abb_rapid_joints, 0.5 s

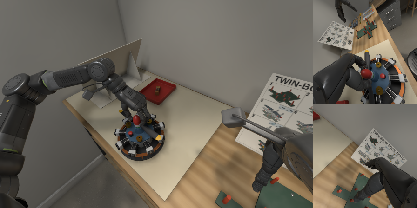R joints 114 50 -67 103 -103 98 -131, 528 -231 1074, 0 0 -100, 100 0 0, 96, tips 15 -12 123, 21 106 124, 4 106 125, -13 107 122, -28 104 102. L joints 121 54 -95 103 120 -66 -25, 478 162 984, 0 1 -100, -30 95 1, 38, tips 15 -20 124, 23 -73 125, 7 -73 125, -10 -40 66, -22 -39 60. Torso joints 179. Base. Camera 282 -162 1398, 51 53 -68, 67 -74 -8
T_ROB_R: MoveAbsJ [113.5,49.5,-66.5,102.7,-103.3,98.3,-130.8], vmax, fine, tool0;
T_ROB_R: g_MoveTo 96.0;
T_ROB_R: Set_thumb [14.9,-12.0,123.1];
T_ROB_R: Set_index [21.1,105.6,124.2];
T_ROB_R: Set_middle [3.9,106.3,125.3];
T_ROB_R: Set_ring [-12.5,106.7,121.6];
T_ROB_R: Set_little [-28.1,104.4,102.2];
T_ROB_L: MoveAbsJ [121.2,54.4,-94.6,103.0,120.2,-66.1,-25.2], vmax, fine, tool0;
T_ROB_L: g_MoveTo 37.9;
T_ROB_L: Set_thumb [15.3,-20.1,124.3];
T_ROB_L: Set_index [23.5,-73.0,125.4];
T_ROB_L: Set_middle [6.6,-73.1,125.5];
T_ROB_L: Set_ring [-9.7,-40.3,66.1];
T_ROB_L: Set_little [-21.6,-38.9,59.5];
Set_torso [179.2];
Set_base [0.0,0.0,0.0];

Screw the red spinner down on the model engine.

T_ROB_R: MoveAbsJ [113.7,49.4,-66.5,102.6,-103.3,98.5,-130.9], vmax, fine, tool0;
T_ROB_L: MoveAbsJ [136.0,52.6,-106.7,120.2,86.4,-66.1,52.3], vmax, fine, tool0;
T_ROB_L: g_MoveTo 38.2;
T_ROB_L: Set_thumb [15.7,-19.8,124.3];
T_ROB_L: Set_index [23.9,-72.8,125.4];
T_ROB_L: Set_middle [6.6,-72.6,125.4];
T_ROB_L: Set_ring [-9.7,-40.5,66.1];
T_ROB_L: Set_little [-20.6,-38.8,58.8];
Set_torso [177.9];
